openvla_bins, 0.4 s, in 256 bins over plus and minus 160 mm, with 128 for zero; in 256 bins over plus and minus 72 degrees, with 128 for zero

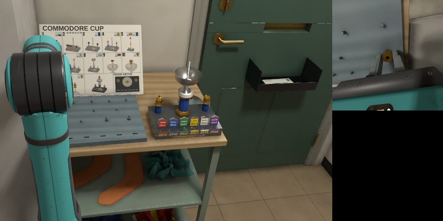R -423 -16 1305, -8 82 57, -96 9 -28, 27. Camera 1590, 8 -82 -57

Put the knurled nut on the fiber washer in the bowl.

138 101 110 128 124 125 2
